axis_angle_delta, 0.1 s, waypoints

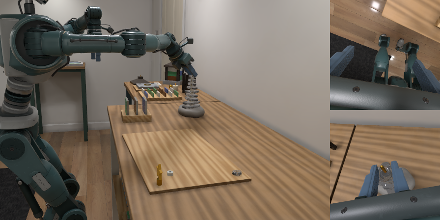R 702 -100 194, 69 12 -71, 18 -98 0, 24. L 309 170 250, 0 0 -100, 0 -100 0, 110. Base. Camera 19 -1359 387, 39 89 -25, 92 -39 2

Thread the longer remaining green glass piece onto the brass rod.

right position: 0.0 0.0 -0.2; rotation: -0.06 1.00 -0.02 0.2; gripper: 3.4
base: 0.0 0.0 0.0
